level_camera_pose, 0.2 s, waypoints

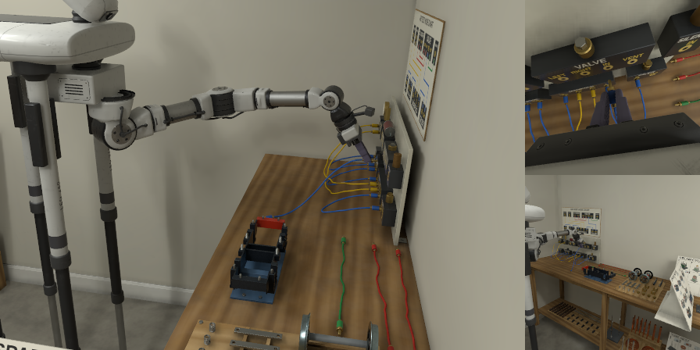R 353 518 1477, 57 82 -10, -18 1 -98, 12. Base. Camera 717, 1 37 93, 100 -4 0
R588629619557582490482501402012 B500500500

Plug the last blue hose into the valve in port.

R591630619557582491482501402000
